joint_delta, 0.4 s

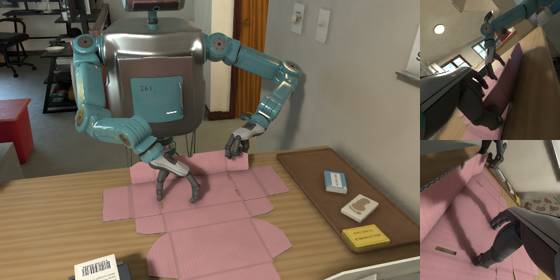R joints 64 -1 -35 64 48 -75 -46, 618 24 15, 15 -2 -99, 22 97 1, 79, tips 12 0 124, 18 97 124, 4 92 125. L joints 39 70 -44 116 89 -22 -25, 507 216 47, 30 -34 -89, -59 67 -46, 28, tips 16 -17 107, 16 -77 108, 6 -43 75. Torso joints 215. Base. Camera 1363 -27 593, -87 17 -47, 18 98 1

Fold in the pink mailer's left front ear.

R497497493473496503490497t503501500i503497501m501499500 L599377506387599346361499t499499499i499500499m500500500 T499 B500500500
